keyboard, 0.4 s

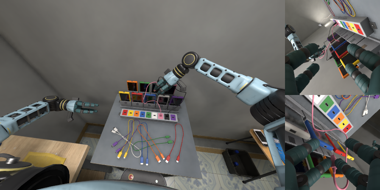R 96 398 390, -56 83 -3, -62 -45 -64, 37, tips 19 -27 131, 19 27 131, -19 10 131, -19 -9 130. L -284 468 313, 98 21 -1, -16 78 60, 43, tips 19 30 131, 19 -29 131, -19 -30 131, -19 30 131. Base. Camera 619, 0 75 67, 100 0 0

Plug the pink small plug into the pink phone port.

R> d56 r13 w51 i12 q24 l6 x1
